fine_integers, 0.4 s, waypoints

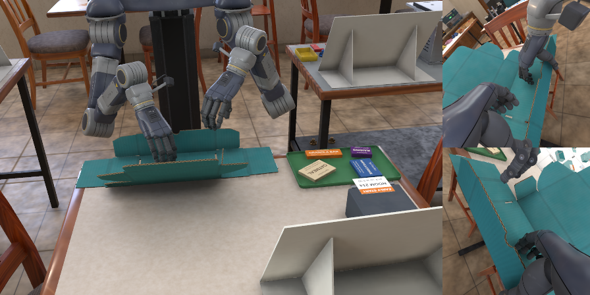R 458 -51 775, -6 -4 -100, 85 52 -7, 75, tips 15 3 125, 22 93 125, 5 93 125, -13 88 122, -27 90 109. L 445 113 863, -4 -5 -100, -65 76 -1, 60, tips 15 -9 124, 20 -84 126, 4 -85 125, -12 -85 122, -28 -87 110. Base. Camera 1588 30 1428, -86 7 -50, 10 99 -4
45825,-5136,77501,-15202,-27118,953,7491,1538,284,12529,2163,9261,12537,452,9290,12466,-1257,8804,12161,-2726,8951,10874,44513,11273,86299,10684,-28965,479,6027,1532,-931,12437,2049,-8443,12580,419,-8473,12502,-1241,-8517,12199,-2776,-8691,10963,0,0,0

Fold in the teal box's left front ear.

45751,-5331,76649,-15132,-26921,1362,7738,1485,-37,12461,2045,9259,12542,434,9068,12526,-1265,8853,12162,-2732,8967,10864,41488,13069,86212,14681,-26784,1024,6016,1535,-898,12437,2053,-8437,12583,416,-8452,12499,-1245,-8555,12198,-2776,-8763,10952,-1,-5,-1
